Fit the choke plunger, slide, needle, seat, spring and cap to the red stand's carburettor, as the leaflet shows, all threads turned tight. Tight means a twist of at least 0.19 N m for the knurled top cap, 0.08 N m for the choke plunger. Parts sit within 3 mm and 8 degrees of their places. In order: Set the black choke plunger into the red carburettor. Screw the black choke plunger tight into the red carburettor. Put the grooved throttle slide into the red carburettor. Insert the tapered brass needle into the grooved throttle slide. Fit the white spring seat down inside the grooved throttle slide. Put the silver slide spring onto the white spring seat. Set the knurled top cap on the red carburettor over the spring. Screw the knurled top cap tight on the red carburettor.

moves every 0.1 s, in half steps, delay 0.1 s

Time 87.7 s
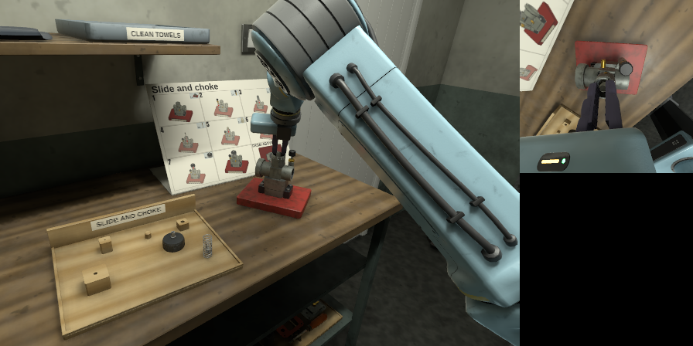C525 R519573437500594535600502493011e514504340

R500500497514500499500
hold
hold
hold
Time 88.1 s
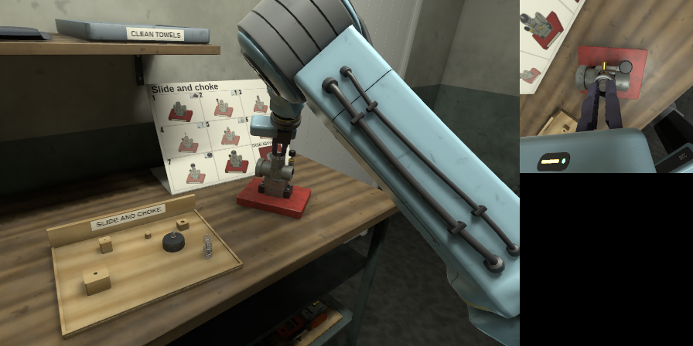C525 R519573436501590543600503493011e512504337

R500498500500500500510
R500498500500500500506
hold
hold
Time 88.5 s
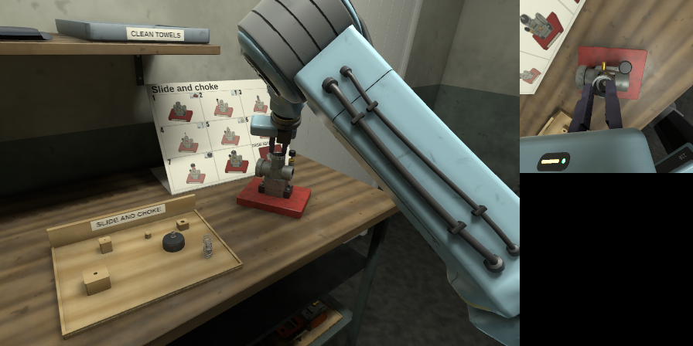C525 R519573436501590543600503493021e512504337

R501500499
R503498500
R503498500
hold
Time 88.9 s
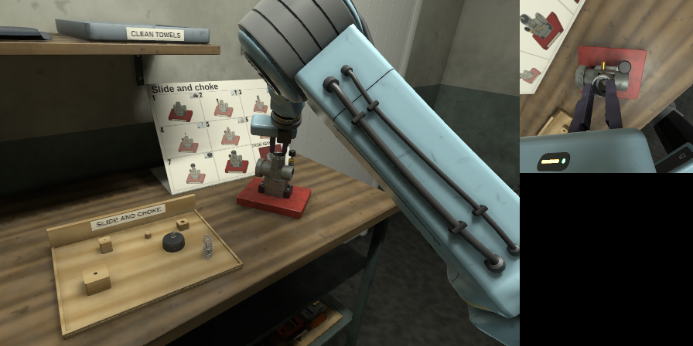C525 R519572436501590543600503493017e513504337

hold
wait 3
R492492485500496500510
R480486466497492500500
R463488437492482500500
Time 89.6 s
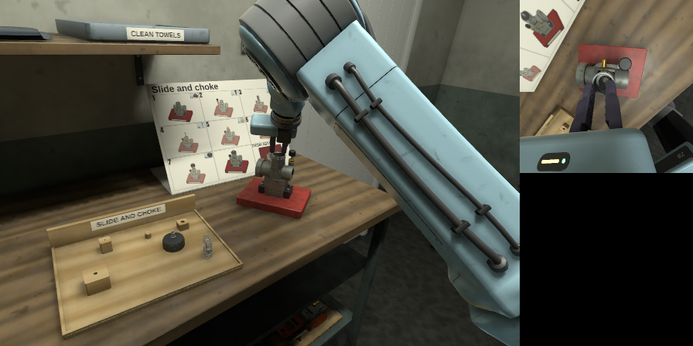C525 R517571433499591542600503496017e513502333

R449496419486472498500
R442506405481462497500
R439514400478456494500
R441520398475450491500
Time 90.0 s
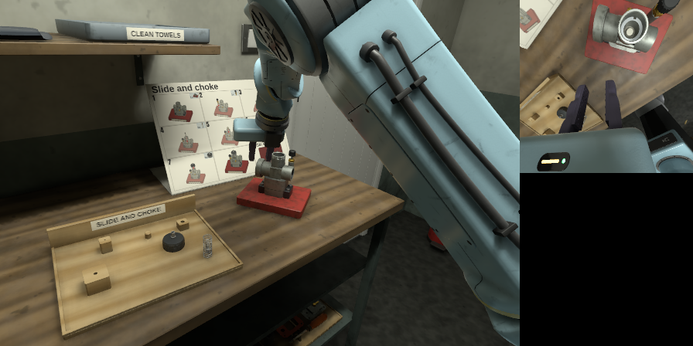C525 R506571413492595529597501522027e515494322

R439524397474448490500
R441528401475448489500
R444530404478450486500
R448536411481456485500
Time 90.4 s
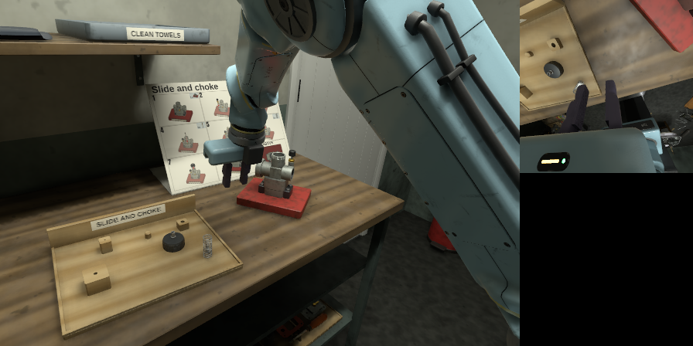C525 R493577392493599509582500557027e516491316

R453540420487464488500
R466542440491474492500
R478538459494484495500
R487530478496492496500
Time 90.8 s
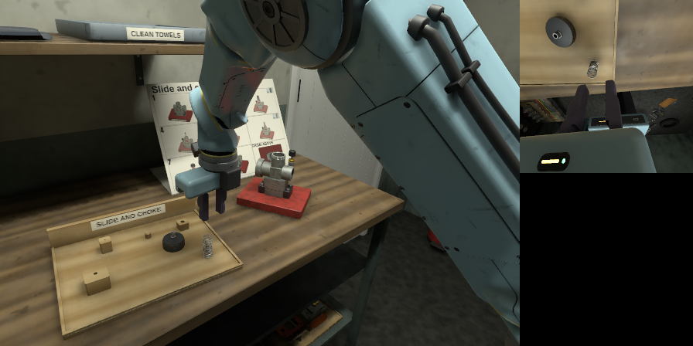C525 R486585378499600501568500573027e512494312

R494520489
R497508497
hold
hold
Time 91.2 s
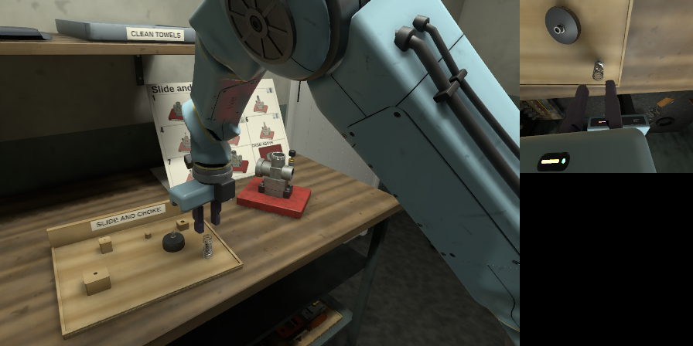C525 R485588377500600500568500574027e510495312

hold
R501510499
R500522497
R500528497
R500526497
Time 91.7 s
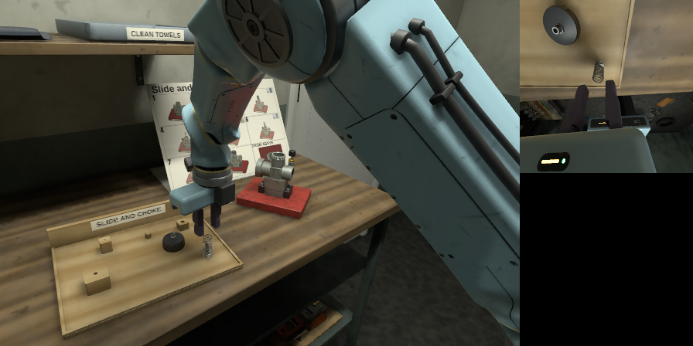C525 R485591376500600500568500574027e509497312

R499518499
R497512497
R497508497
R497504497
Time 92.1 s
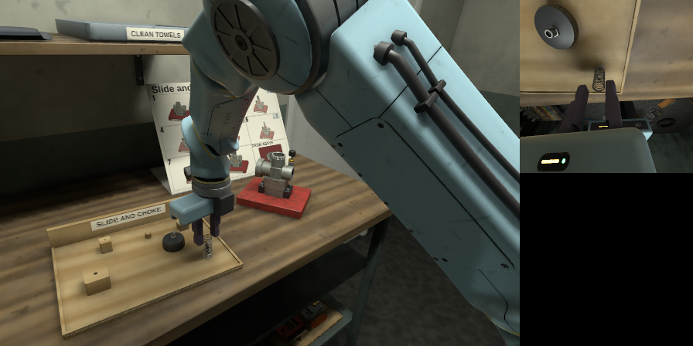C525 R484595376500600500568500574027e508498313

hold
R500500500500500500473
R500500500
hold
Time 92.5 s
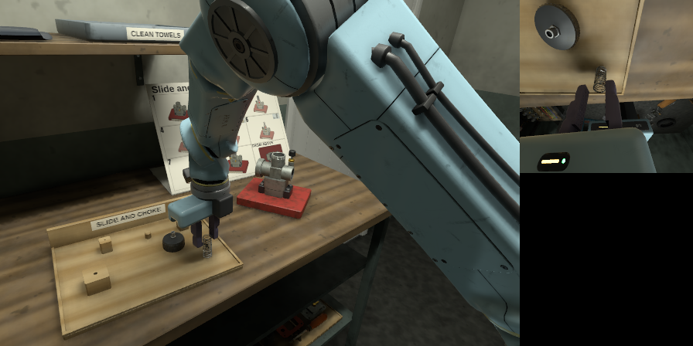C525 R484595375500600500568500574020e508498312

hold
hold
hold
hold
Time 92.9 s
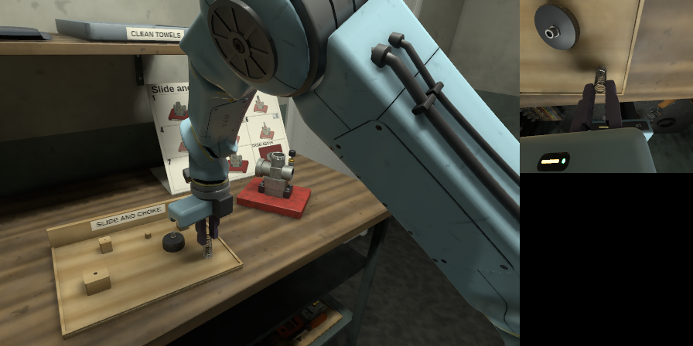C525 R484595375500600500568500574016e507498312

hold
R502478504
R506454511
R517434526
R526426542
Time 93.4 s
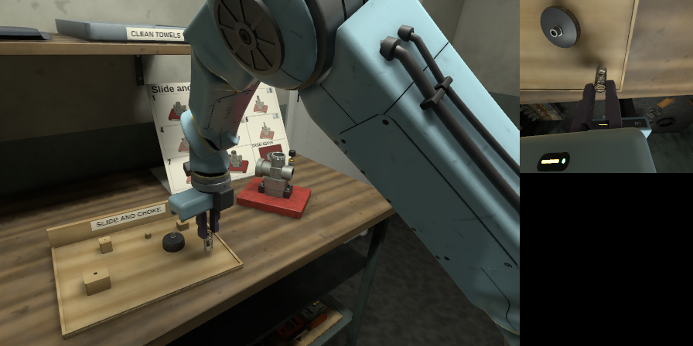C525 R485589377500600500567500574016e511494313

R537426563
R542434576
R547444585
R552454589
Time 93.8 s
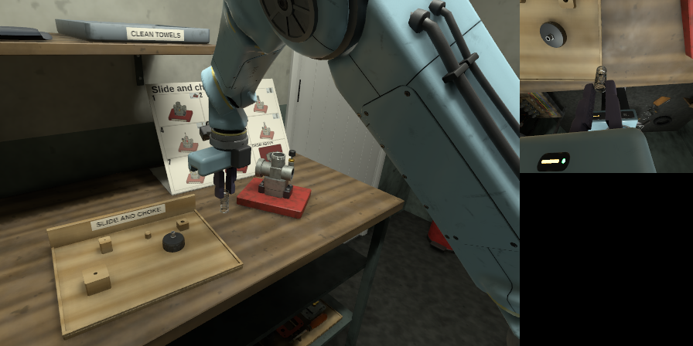C525 R493573391500600500568500574016e518491321

R555462592
R553468593
R553472593
R555476595
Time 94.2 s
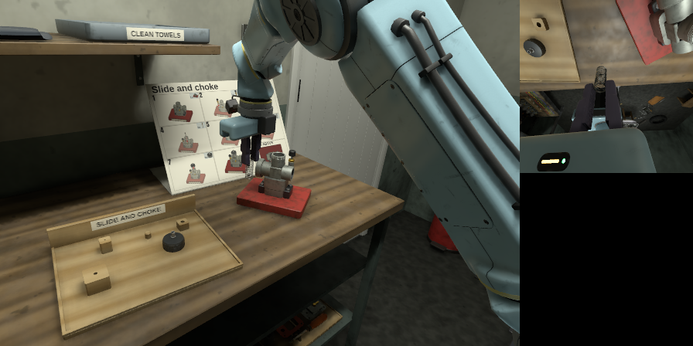C525 R504565411500600500568500574016e523495337

R552482589
R546486581
R538492569
R531498552
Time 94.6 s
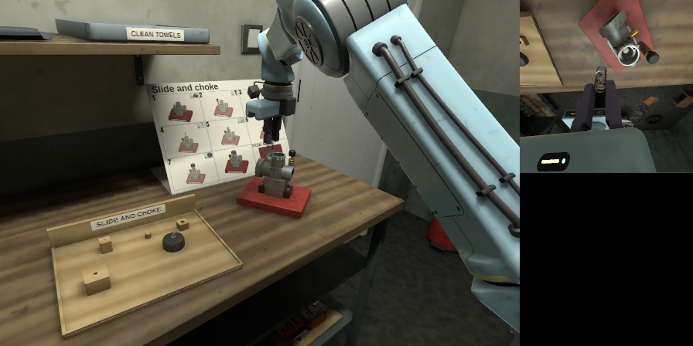C525 R515561430500600500568500574016e528501352

R520502534
R511504521
hold
hold
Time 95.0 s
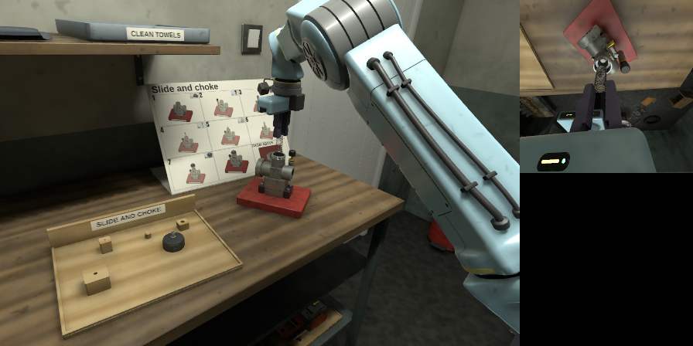C525 R519562437500600500567500574016e530504356

hold
hold
hold
R500504500
R500508500
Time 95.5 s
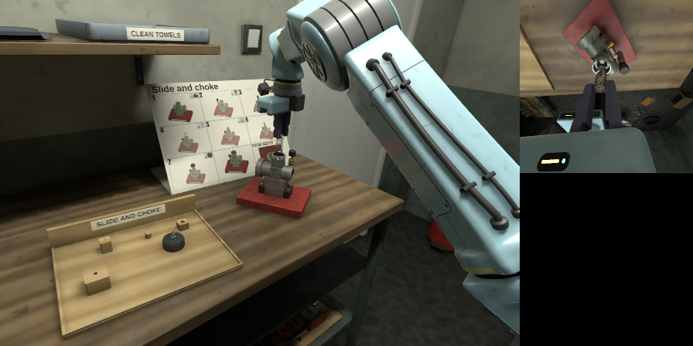C525 R519562437500600500568500574016e530504356

R500510500
R500510500
R501510499
R500512500
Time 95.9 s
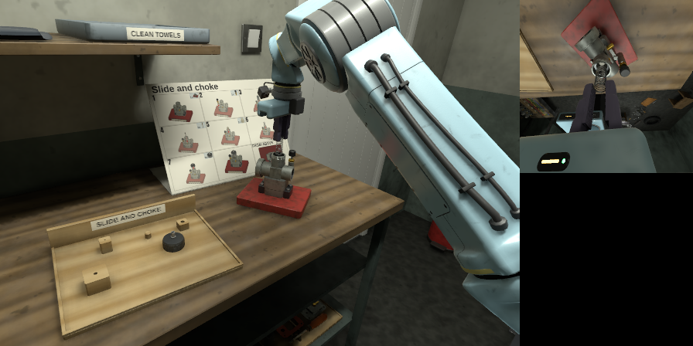C525 R519564437500600500568500574016e529504356

R500512500499500501500
R500512500
R500510500
R500510500
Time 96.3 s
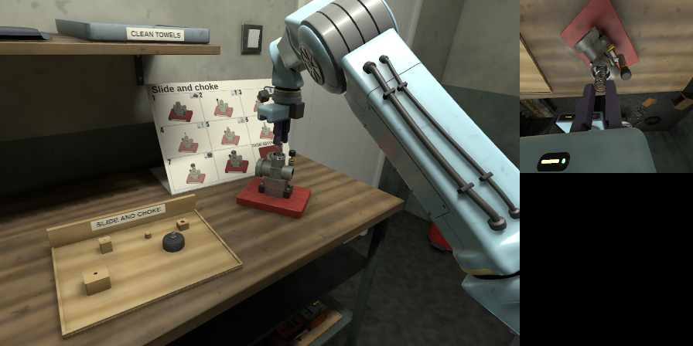C525 R519567437499600500568501574016e529505357

R500512500
R500512500
R500510500
R500510500
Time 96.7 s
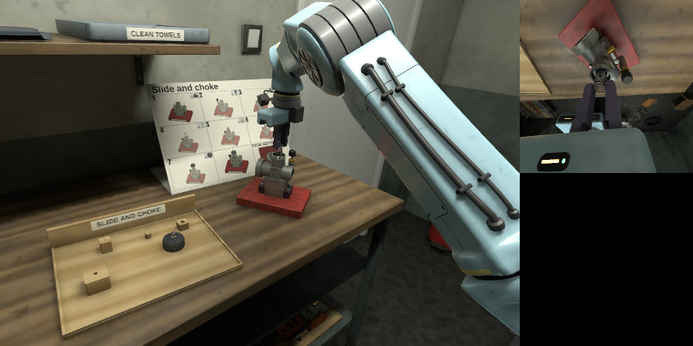C525 R519569437499600500568501574016e529506357

R500512500
R499512499
R499510499
R500510500
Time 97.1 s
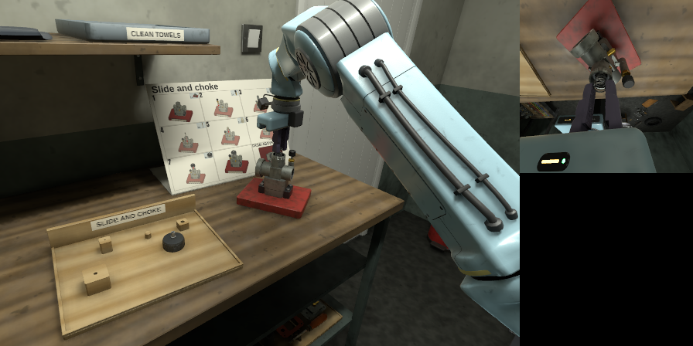C525 R519571437499600500568501574016e528506357

R501510501
R500508500
R500504500
hold
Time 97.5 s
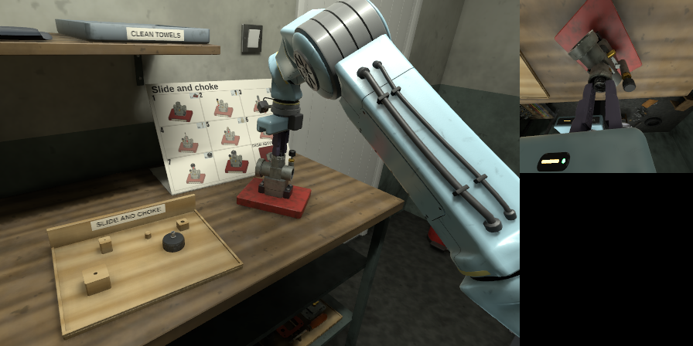C525 R519573437499600500568501574016e528507357

R500500500
hold
R500500500500500500510
R500500500500500500506
hold
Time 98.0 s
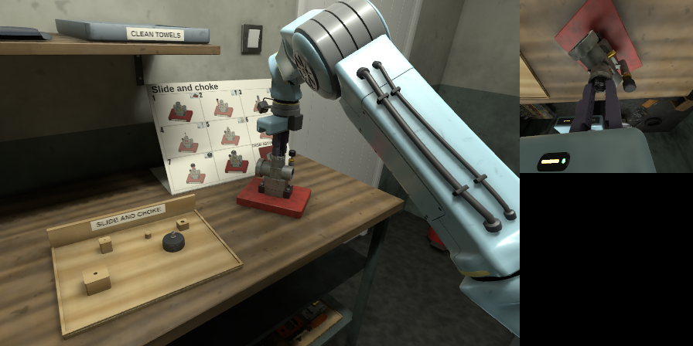C525 R519573437499600500568501574023e528507357

hold
hold
R501498501
R503498503
hold
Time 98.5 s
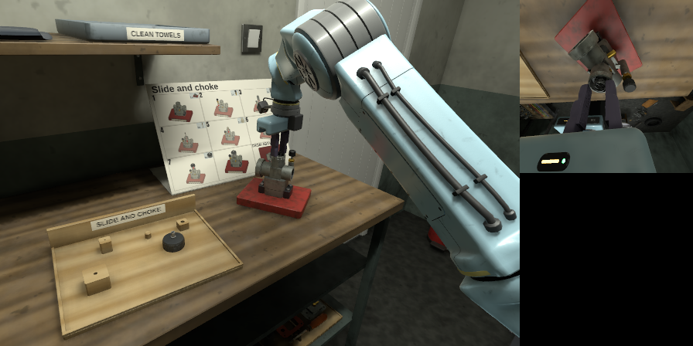C525 R519573437499600500568501574023e528507358

hold
hold
R488490489500494500530
R475480474500484500500
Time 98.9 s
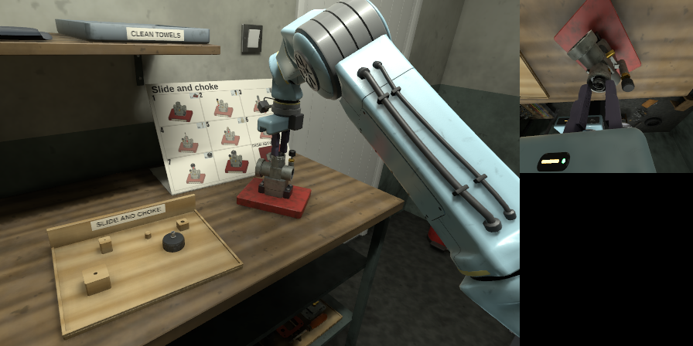C525 R518572436499600500566501575025e528506357

R458478454500464500500
R433484431497442500500
R415492418497420500500
R433502431500408500500
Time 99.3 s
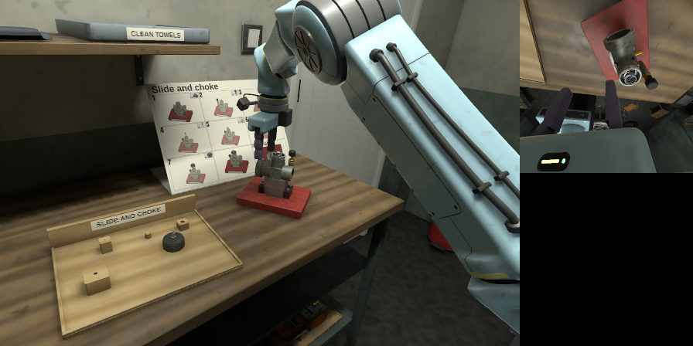C525 R507569424500600500531500595053e526499347

R443506438500404500500
R443508438499402499500
R444512442499400499500
R447512445499400499500
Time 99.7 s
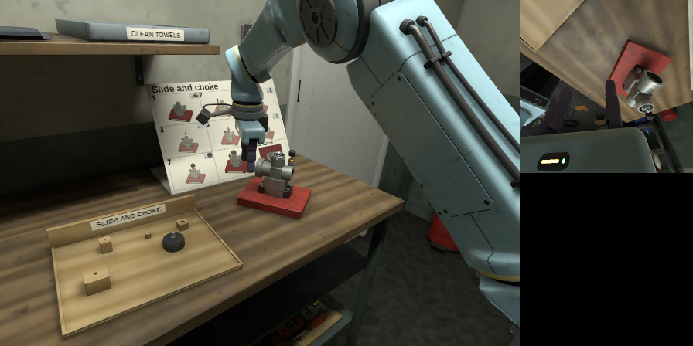C525 R495571411500600500459500591053e527494341

R450512447499402499500
R450512447500402500500
R450516447500402500500
R450516447500404500500
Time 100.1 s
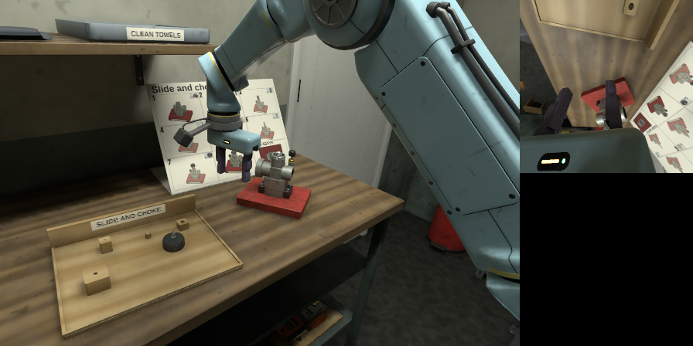C525 R484574399500600500408500539053e528491338

R449520446499402499500
R447524445500400500500
R446530443500404500500
R444534442500406500500
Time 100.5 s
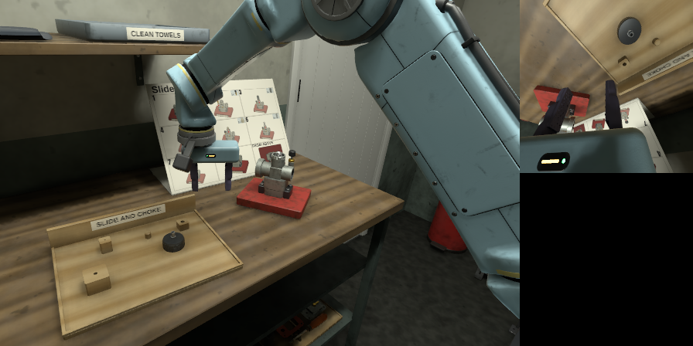C525 R473579387500600500405500467053e526492337

R447540445500416500500
R453546450500428500500
R464546462500450500500
R476542476500470500500
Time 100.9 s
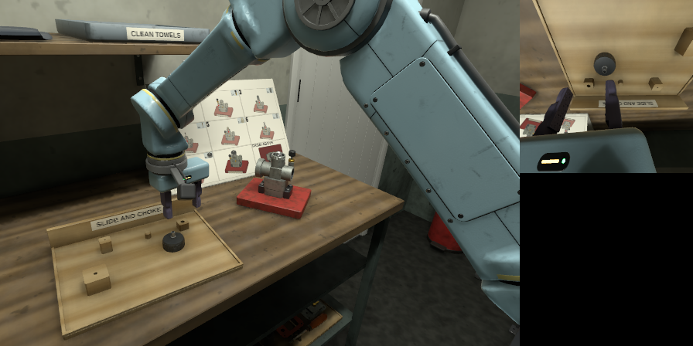C525 R463588377500600500435500424053e522496338

R488532486500486500500
R495520493500496500500
hold
R500502500500500500500
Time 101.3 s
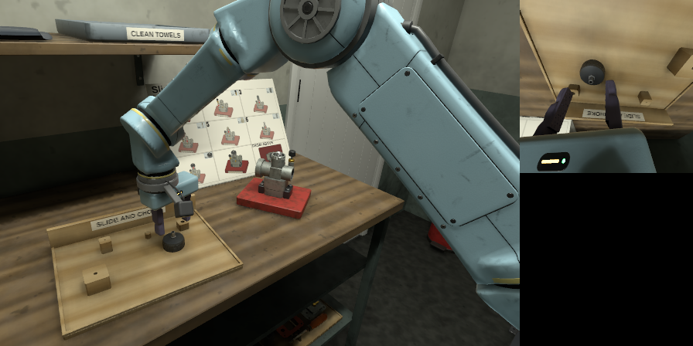C525 R461593375500600500441500420053e520498338

hold
hold
R499514501
R499526501
R500532503
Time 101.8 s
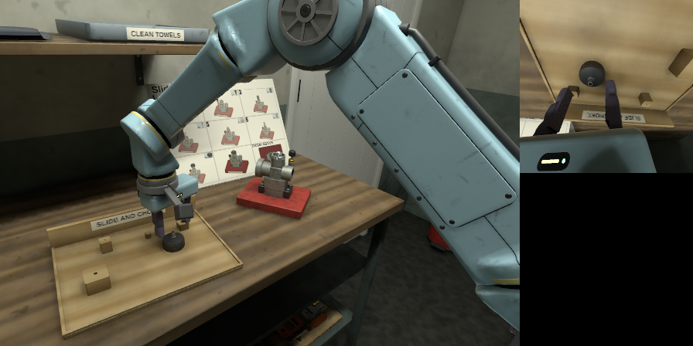C525 R461596375500600500441500420053e519499339

R501528501
R501524501
R500518503
R502510504
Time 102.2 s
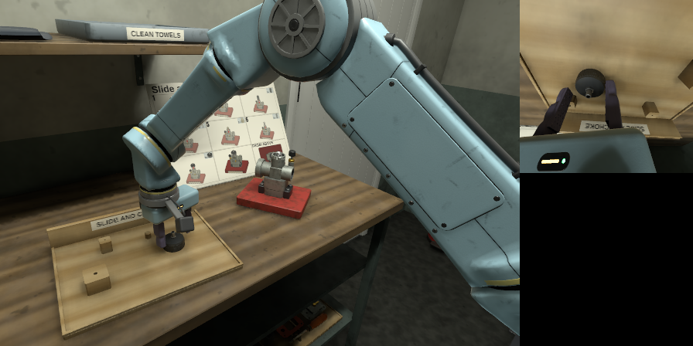C525 R461601375500600500441500419053e517502341

hold
R501502501
R500500500500500500460
R500500500500500500460
R500500500500500500460
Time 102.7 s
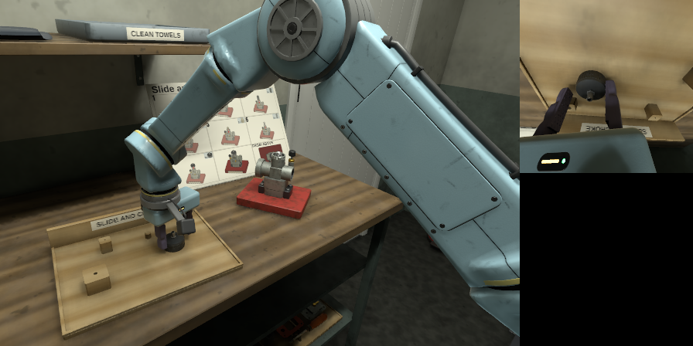C525 R461602376500600500441500420050e517502341

R500500500500500500460
R500500500500500500490
R500500500500500500490
R500500500500500500490
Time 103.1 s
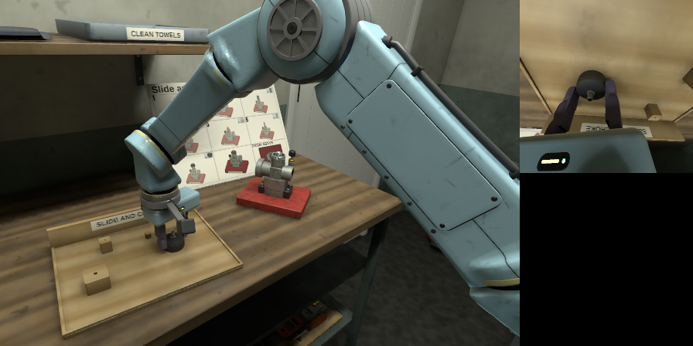C525 R461602376500600500441500419041e517502341

hold
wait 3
R504478504500496500500
R510452509500490500500
R524430521500476500500
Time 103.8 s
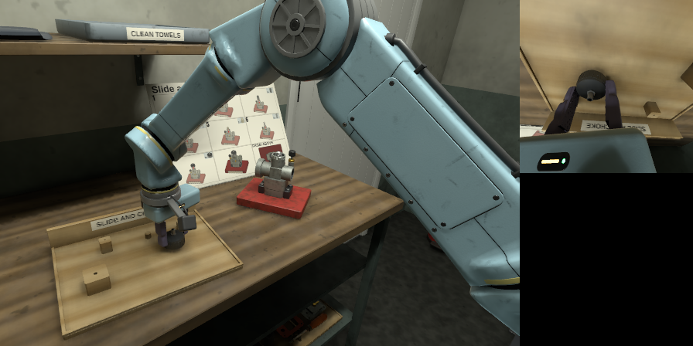C525 R462597377500600500444500417041e519500340

R537422536500460500500
R551422551500442500500
R564428560499428499500
R567444563499424499500
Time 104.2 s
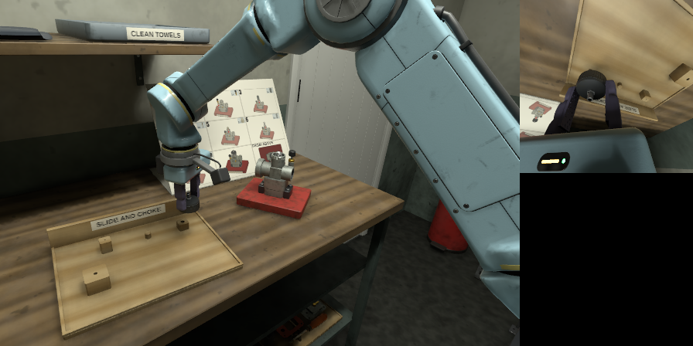C525 R473580387500600500481500402041e532492344

R566454564500422500500
R566462564500420500500
R567468563500418500500
R567472563501418499500
